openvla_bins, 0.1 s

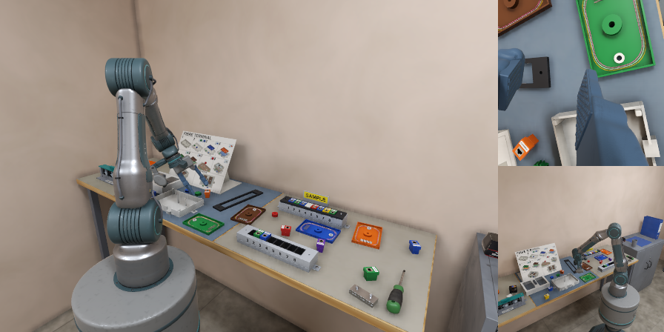R -237 109 1173, 46 86 23, -84 51 -21, 53. Base. Camera 597, 0 -95 -32

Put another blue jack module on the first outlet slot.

116 124 137 119 101 112 149 128 128 128
